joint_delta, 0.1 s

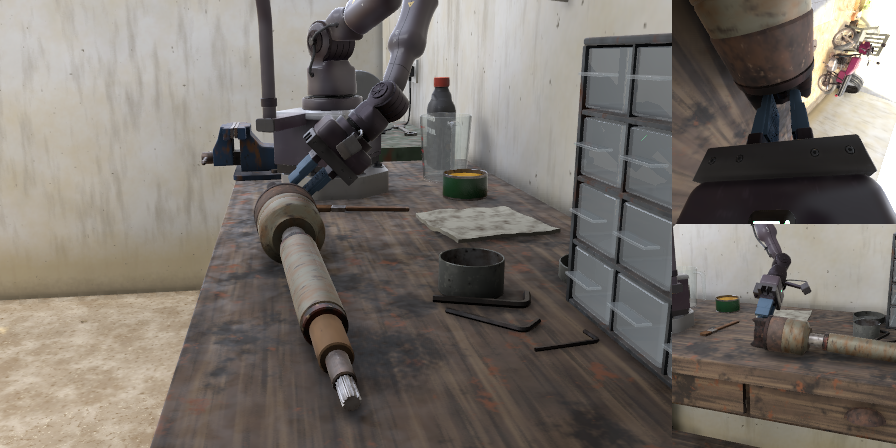R joints 24 62 -38 99 -21 40 24, 140 -400 975, -65 -36 -67, -52 -43 74, 17. Camera 626 -1290 1169, -42 87 -25, 90 43 -2

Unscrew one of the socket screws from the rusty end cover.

R680379624509639471277500
